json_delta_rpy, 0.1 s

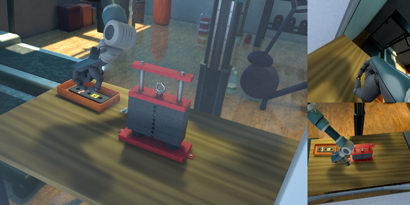R 555 -263 975, 0 0 -100, 7 -100 0, 2, tips 18 34 106, 18 57 108, 7 44 63, -10 42 57, -22 42 51. Base. Camera 1184 241 1395, -80 -35 -49, -44 90 7

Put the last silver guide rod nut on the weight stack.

{"arm": {"position": {"x": -7.6, "y": 10.3, "z": 22.5}, "rotation": {"roll": 0.1, "pitch": 0.2, "yaw": 11.0}, "grip": 0.00}}
